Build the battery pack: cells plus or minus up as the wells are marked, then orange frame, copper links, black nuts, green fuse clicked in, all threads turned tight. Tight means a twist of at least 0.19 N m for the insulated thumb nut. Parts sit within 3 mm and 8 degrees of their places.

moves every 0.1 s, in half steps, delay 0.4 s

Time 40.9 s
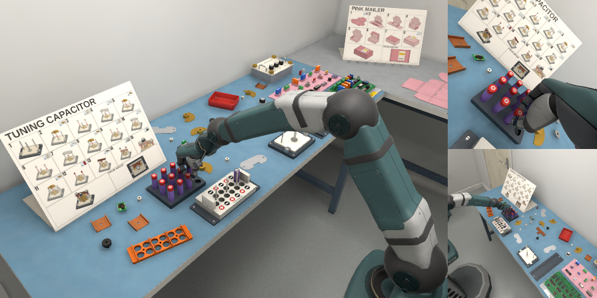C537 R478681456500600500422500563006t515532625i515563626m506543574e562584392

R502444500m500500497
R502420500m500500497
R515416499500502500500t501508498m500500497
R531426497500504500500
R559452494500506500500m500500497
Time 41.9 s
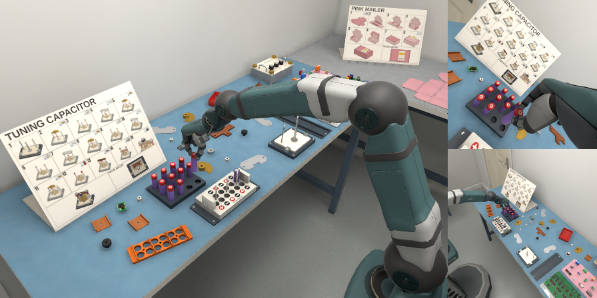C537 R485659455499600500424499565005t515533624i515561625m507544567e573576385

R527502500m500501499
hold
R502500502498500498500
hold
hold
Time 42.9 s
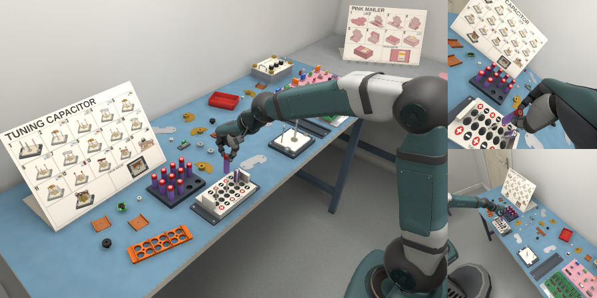C537 R507658453500600500430500572005t515533624i515561625m507545563e586570377

R507568508502502500500
R503560503
R502542500
R500532500
R500526500
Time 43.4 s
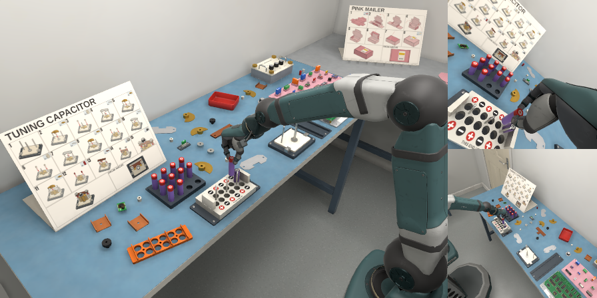C537 R511666457500600499434501575005t515533624i515561625m507545563e584571381

R502520500
R502514500
R500508500
hold
hold
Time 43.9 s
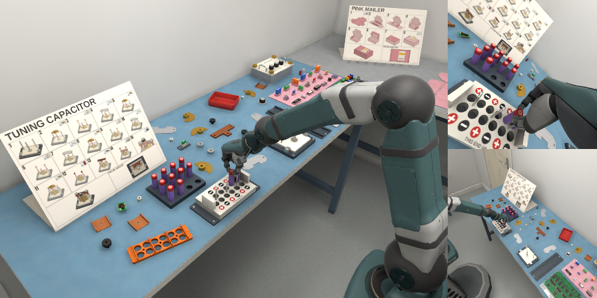C537 R511678458500600500434500575005t515533624i515561625m507545563e580573385

hold
Rt500504499i501496499
Rt500501500i500499500
Rt500498500i500502500
Rt500496500i500504500
hold
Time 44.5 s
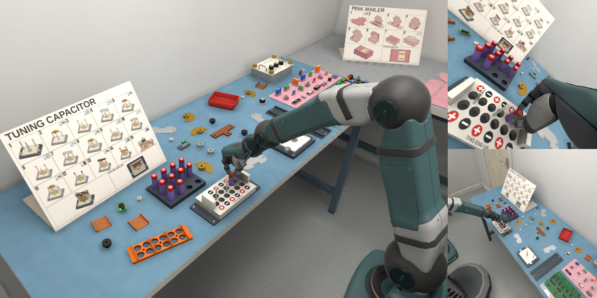C537 R511680458500600500434500575005t515533624i515561625m507545563e579574386

Rt500497500i500502500m500500501
Rm500499503
Rm500499507
R500494500t500499500i500501500m500498507
R500484500m500500507
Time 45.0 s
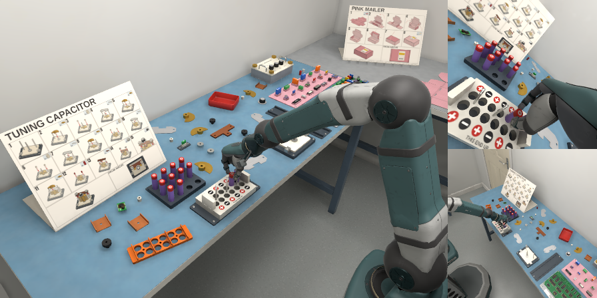C537 R511680458500600500434500575011t515529624i515565625m507545563e579574386

R494470499t500499500m499500505
R485458495500498500500m499500502
R463460490500492500500m500500502
R440472485500488500500
R418486482500486500500
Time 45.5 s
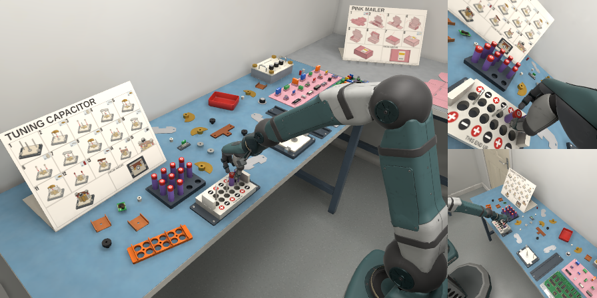C537 R511679458500600500434500575012t515528624i515567625m507543571e580574385

R407496478500484500500
R401500475500484500500
R401500475500484500500
R411508477500486502500
R427522478500490502500
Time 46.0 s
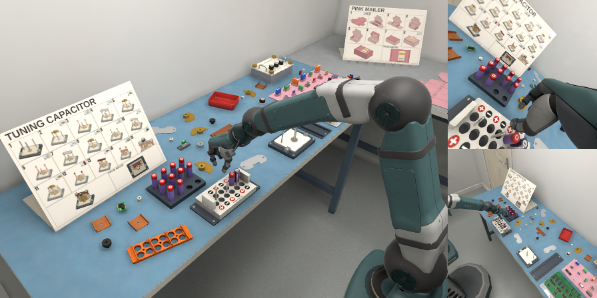C537 R499670455500600500428500570013t515527624i516567625m507543574e577574384

R450534485500494502500
R473542492
R489536496
R498524498
R500512498
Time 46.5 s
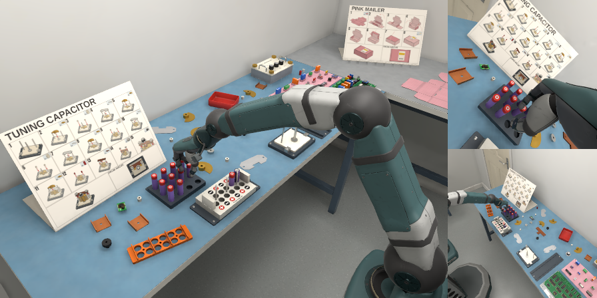C537 R475672450501600500420501559013t515527624i516567625m507543574e564581388

hold
R500502500
hold
hold
Rt500505500i500496500
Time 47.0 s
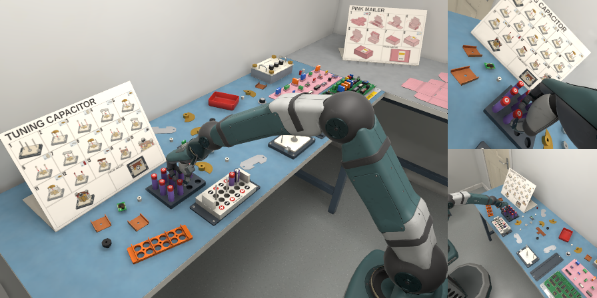C537 R472680448500600500419500559013t515527624i516567625m507543574e560585390

hold
Ri500495500
Rt500504500i500495500
Rt500504500i500495500
Rt500502499i500498499
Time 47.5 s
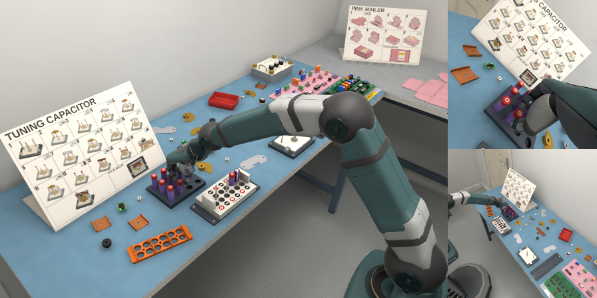C537 R472681448500600500419500559012t515528624i516566625m507543574e560585390

R500494500t500503499i500497499m500500498
R500474500t501506499i501494499m500500497
R502450500t500506499m500500497
R502424500m500500497
R509414504500502500500
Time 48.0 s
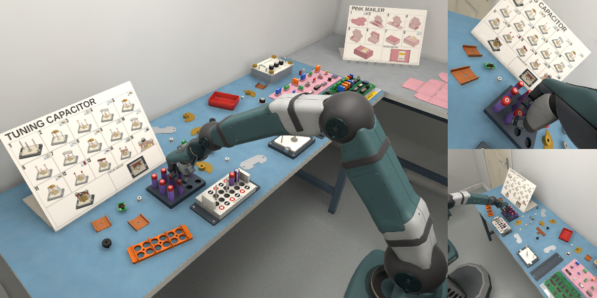C537 R472681448500600500419500559006t515532625i515562626m507543574e560585390

R530434513496510501500
R552460523493520505500m500500498
R569486533492528509500
R580500536492532509500
R584504536490534508500
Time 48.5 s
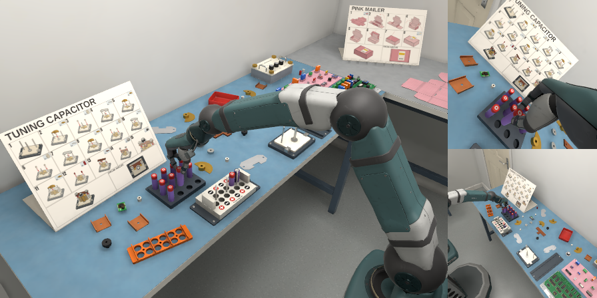C537 R472666449500600500419500559005t515532625i516561626m507543570e565580387

R584504538492534510500
R586504539492534510500
R586504539494534509500
R584504538494532511500
R584506536496534511500
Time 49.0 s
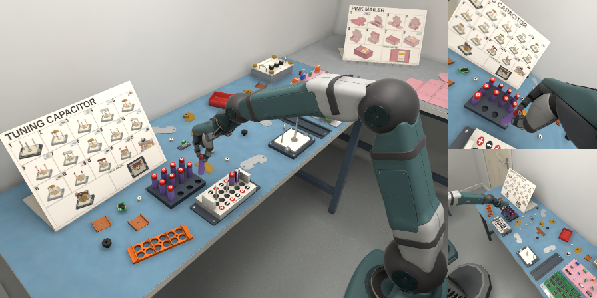C537 R490661456491599493437500578005t515532625i516561626m507543568e576575385

R586506537496534511500
R586504537496532511500
R586506537497532512500
R579516533498530510500
R556540524498522508500
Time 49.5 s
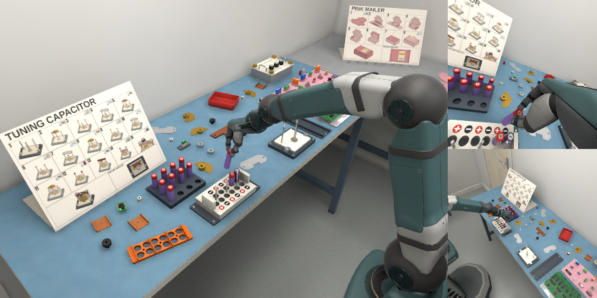C537 R510662465479598492462500592005t515532625i516561626m507543568e585571382

R534564515499512504500
R517578508
R511574504501498496500
R516550510503490488500
R521526515504484482500
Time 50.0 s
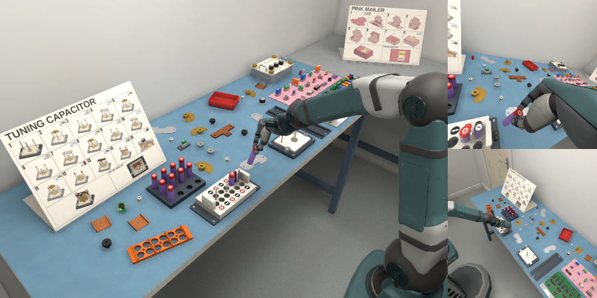C537 R530665473467594497490500600005t515532625i516561626m507543568e590570382

R525512516505478478500
R523512515503474474500
R521514515505474475500
R519514514507474477500
R518514512509474477500
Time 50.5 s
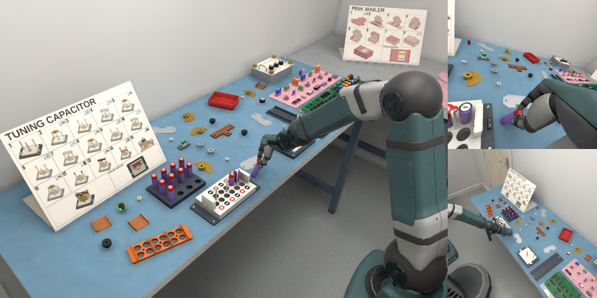C537 R536682476473596497488500599005t515532625i516561626m507543568e587574391

R516520510509474479500
R516528510508480483500
R516530510504486489500
R513528507504492493500
R507520504503496497500
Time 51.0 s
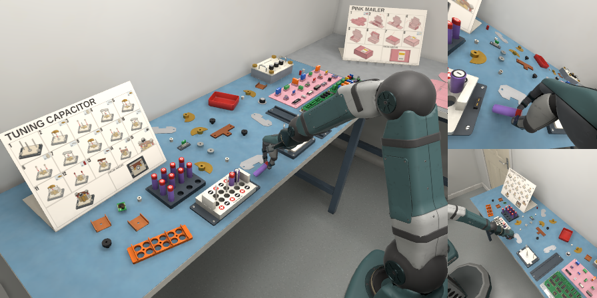C537 R543686480496600499463500593005t515532625i516561626m507543568e586576395

R504510501
hold
hold
R500500500t501503499i501496499
Rt500501500i500499500
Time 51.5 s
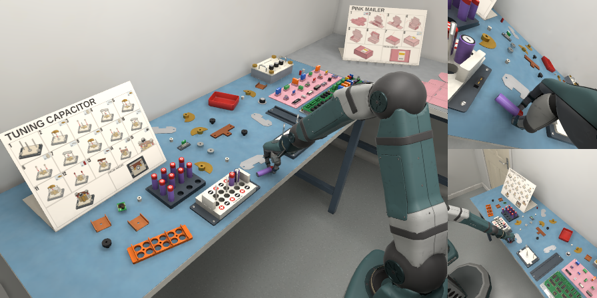C537 R546693482506600503452500588005t515532625i516561626m507543568e585578400

Rt500499500i500502500
Rt500497500i499504500
Rt500494500i499508500m500500501
Rt500493500i499507499m500500502
Rt500496500i500503499
Rm500500502
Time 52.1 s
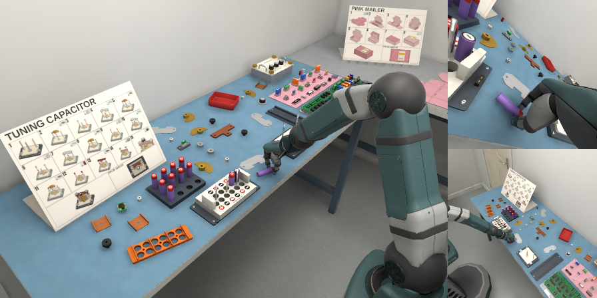C537 R546694482506600503452500588007t515531625i516562626m507543568e585579400

Rt500501500m499500502
Ri500499500m499500502
R497500497500498500500m500500502
R486498491500496500500m500500502
R473498484500496502500m500500502
R456500476497498505500
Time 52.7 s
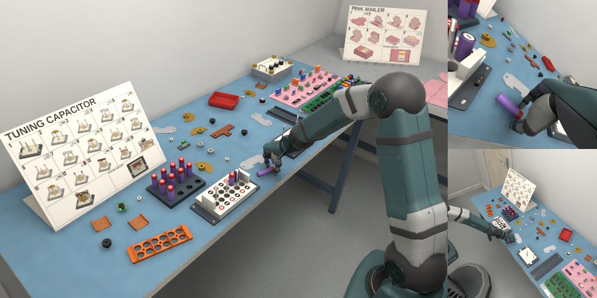C537 R546694482506600503452500588016t515525625i515569625m506543571e585579400

R451502473496498507500
R463502480497500505500
R480502488499502504500
R491502494
hold
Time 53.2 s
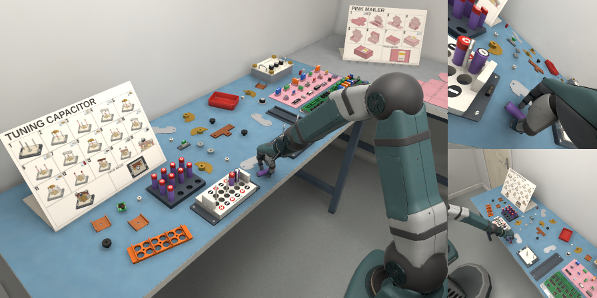C537 R539694478503600502450500587015t515526625i515568625m506543574e583578399

R498502500500500500500
hold
Rt501506500i500495500
hold
Rt501507500i500494500
Rt500507500i500494500
Rt500507499i500494500
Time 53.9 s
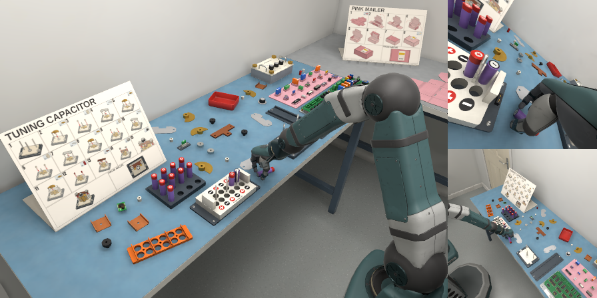C537 R535694476501600502451499587015t514526625i515568625m506543574e582578398

R500502500t500503499i500498499
R500500500t500503499i500497499m500500499
R502492500500496498500m500500498
R503480503503492495500
R507468506504488491500m500500498
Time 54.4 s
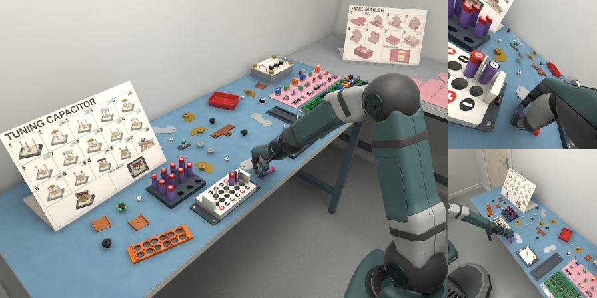C537 R535694476501600501450499587006t515532625i515562626m506543574e582578398

R511460506507484487500
R517456508509480486500
R519454508511480486500
R516454510514478484500
R513456507514478484500
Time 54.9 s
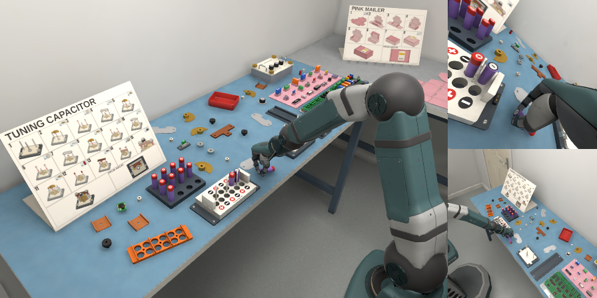C537 R536690476505600503446500584006t515532625i515561626m506543572e583577396

R507464504511482488500
R502476500508488493500
R500488500503494497500
hold
hold
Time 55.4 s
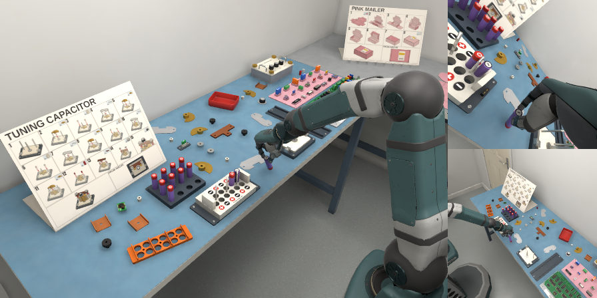C537 R541678479516597516430500572006t515532625i515562626m506543571e587573389

R500498498505494497500
R500494498510484492500
R498492498515478489500
R498490498519476486500
R501488496521474486500
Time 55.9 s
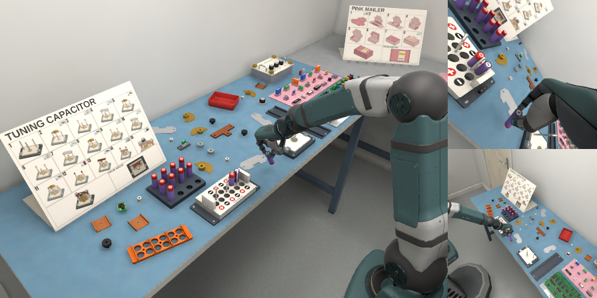C537 R541675479519596520426500567006t515532625i515562626m506543571e588572388

R499488494523474487500
R499490494525476487500
R501488496525478487500
R501488496527478487500
R501490496527480489500
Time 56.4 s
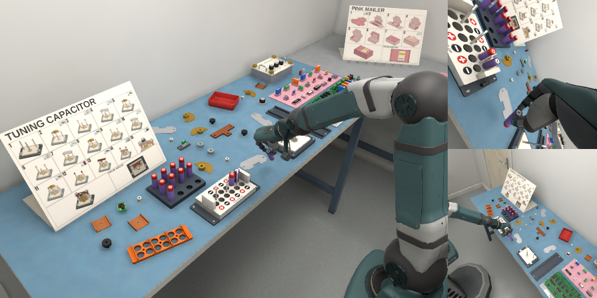C537 R541672479523589538414500552006t515532625i515562626m506543571e589571384

R501488496524484493500
R499486496517490496500
R493478494500500502500
R487468493480508506500
R480462488472512508500
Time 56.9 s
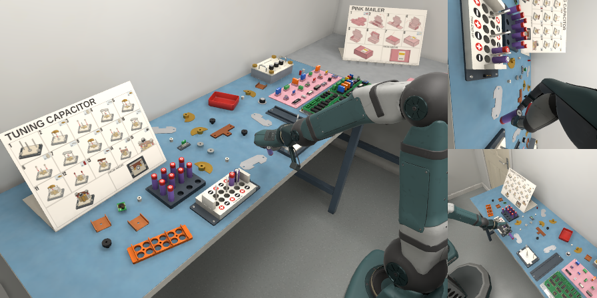C537 R541668479522574564405500532006t515532625i515561626m506543571e591570381

R470464479469514510500
R450476465467514511500
R435488451466512513500
R430494446468512514500
R430496446470516514500
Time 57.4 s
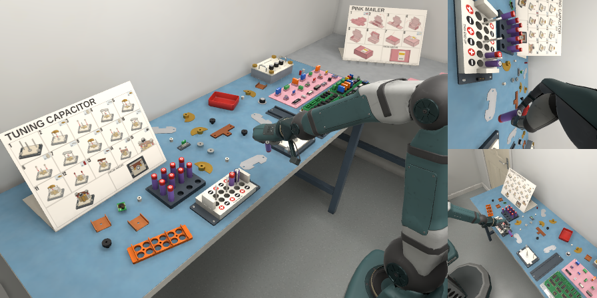C537 R538662477521578560406500533006t515532625i515561626m506543571e593569376

R431496448470518516500
R433496451472520516500
R435498451474520517500
R439498452476520515500
R450500459481518514500
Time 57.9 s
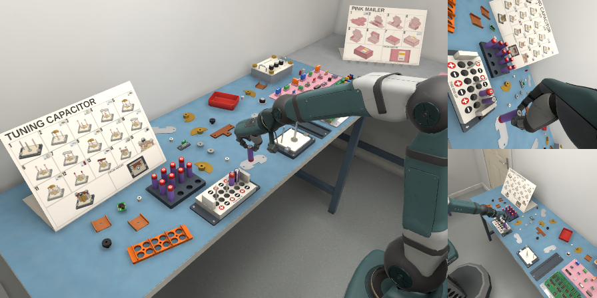C537 R522659464516594531411500545006t515532625i515561626m506543571e590569375

R462500467485514511500
R478500481492508507500
hold
hold
hold
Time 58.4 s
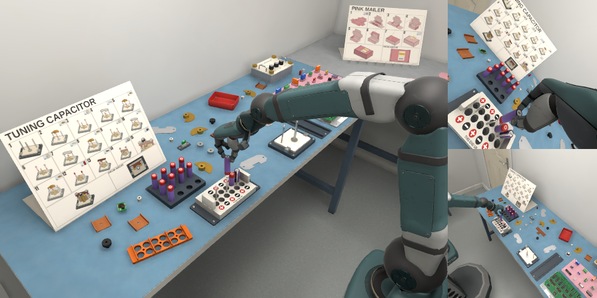C537 R506658451506600507421500561006t515532625i515561626m506543571e586570376

Rt502507498i501494498m500500499
Rt502509497i501492497m500500497
R500500500t502510497i502490497
Rm500500497
Rt500510498m500500497
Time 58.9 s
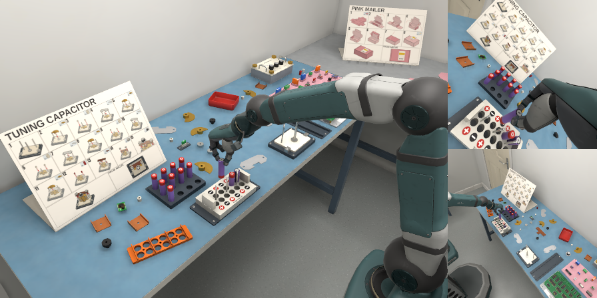C537 R503658448503600503423500564006t515532625i515561626m506543571e585570376

Rm500500497
R502500502m500500497
R506502509500502500500m500500497
R515504517500506500500
R519514525500508500500
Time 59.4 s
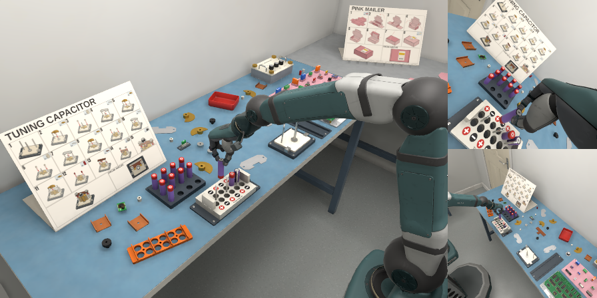C537 R503658448503600503423500564005t516532625i516561626m506544568e585570376

R523530527500508500500i501491497m500501499
R516554520
R506568509
R502560502
R502546500
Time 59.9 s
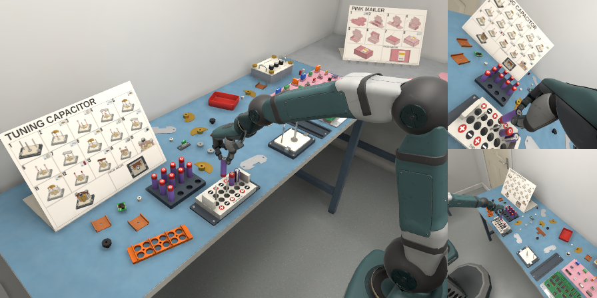C537 R505660452503600503425500566005t515533625i516561626m506544564e585570377

R502534500
R500526500
R500520498
R500516498
hold
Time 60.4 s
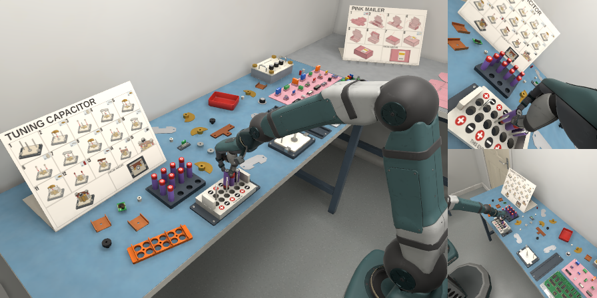C537 R508675454503600503427500568005t515533625i516561625m507545563e580573383

R500502500
hold
hold
Rt501505499i500495499
Rt500499500i500499500
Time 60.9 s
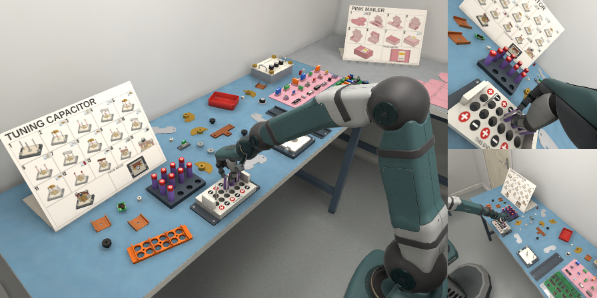C537 R508680454503600503427500568005t515533625i516561625m507545563e578574385

Rt500498500i500502500
Rt500496500i500504500
Rt500494499i500507499m500500502
Ri500505500m500499505
Rt500498500i500502500m500499504
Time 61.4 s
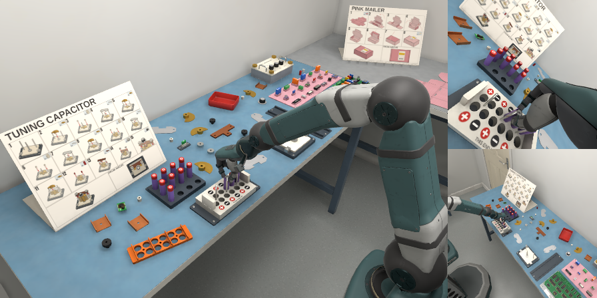C537 R508680454503600503427500568007t515531625i515562626m507545563e578574385

Rm500499507
R500494500t500501500m500498504
R500482500m500499504
R492468498m500500502
R481458494500498500500
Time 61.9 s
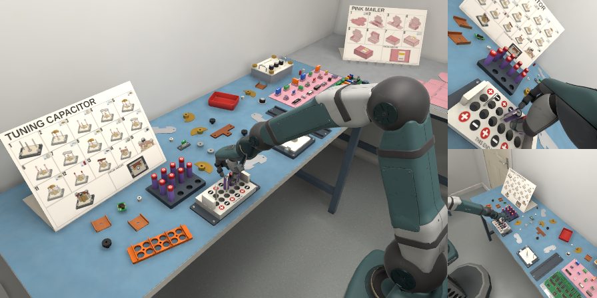C537 R508680454503600503427500568015t515526625i516568626m507544567e578574385

R460462487500494500500m500501502
R435476480498490502500
R414488473498488502500
R402496469498486502500
R398500468498488502500
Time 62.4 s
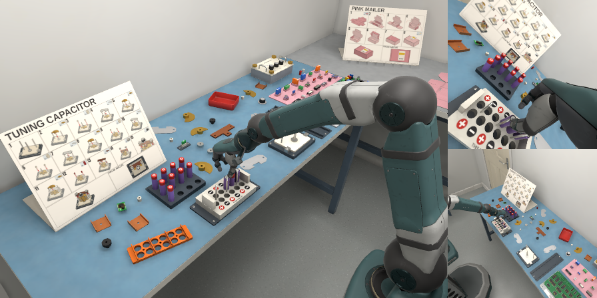C537 R505673453503600503426500567013t515527625i516567625m507543572e580573383

R398502468497488503500
R408508470497490503500
R424520473500492502500
R445532480500494502500
R470542489
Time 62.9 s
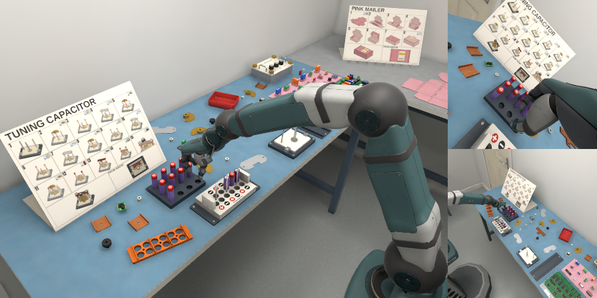C537 R481670446502600501419501558014t515527624i516567625m507543574e570577385

R489540494
R497526497
R500512498
R500506498500500500500
R500502500
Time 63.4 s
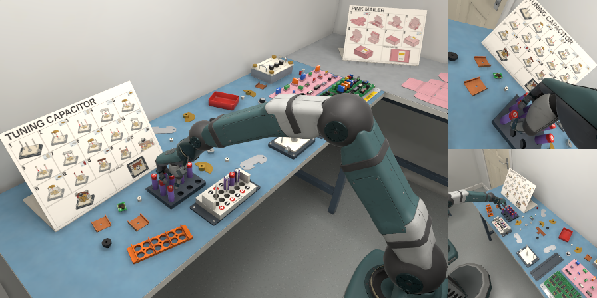C537 R465678442500600500415500553014t515527624i516567625m507543574e559584387

hold
hold
Rt500505500i500495500
hold
Rt500505500i500495500
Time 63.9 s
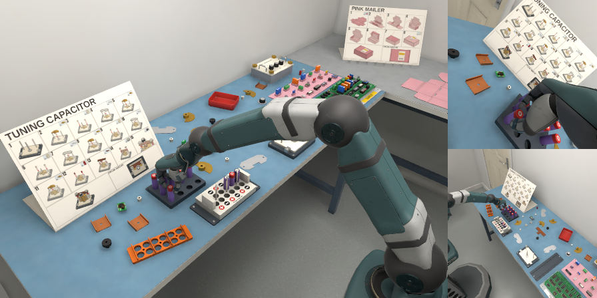C537 R465681441500600500415500553014t515527624i516567625m507543574e557586388

Rt500505500i500494500
Rt500505500i500494500
Rt500503499i500497499
Rt501507497i501493497m500500498
Rt501508497i501492497m500500497
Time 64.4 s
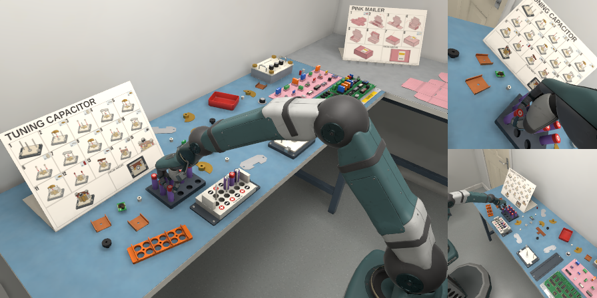C537 R465681441500600500415500553007t515531625i516563626m507543574e557586388

R500494500t501510497i502491497m500500497
R500482500m500500497
R500462500m500500497
R500438500t501509498i501492498m500500497
R506424501
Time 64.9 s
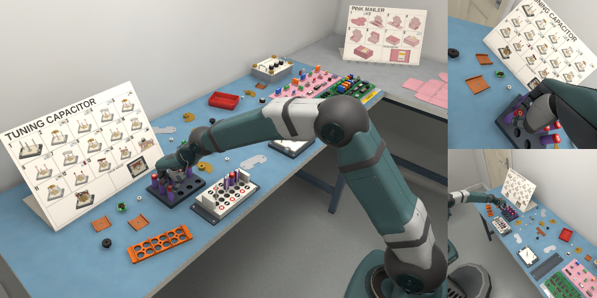C537 R465681441500600500415500553005t515532624i515561625m507543572e557586388

R514422501500502500500m500500497
R532434503500504500500
R554456505500506500500
R576478506500508500500i501491497m500500497
R590490509500510500500
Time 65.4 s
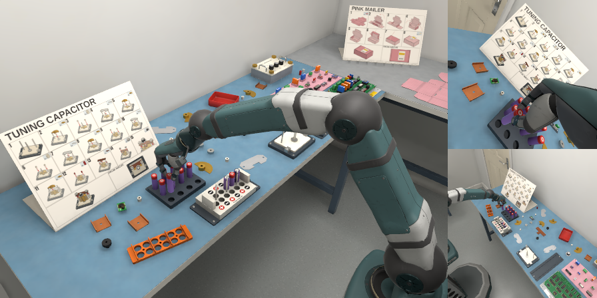C537 R466666441500600500415500553005t515533624i516561626m507544568e561582386

R594498510500512500500
R590502509498512498500m500501499
R574502508498510498500
R552500507500508498500
R529500506
